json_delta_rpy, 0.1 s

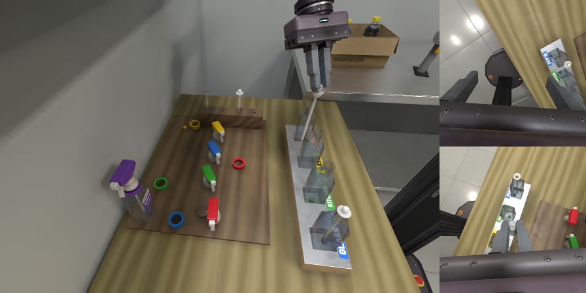R 290 -409 339, 30 48 -82, 85 -53 0, 11. L 441 -51 386, 0 0 -100, 0 -100 0, 110. Base. Camera 723 -284 562, -52 -49 -70, -67 74 -2

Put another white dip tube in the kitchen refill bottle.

{"right": {"position": {"x": 5.2, "y": 21.6, "z": 3.8}, "rotation": {"roll": -0.3, "pitch": -0.1, "yaw": 2.2}, "grip": 0.07}}
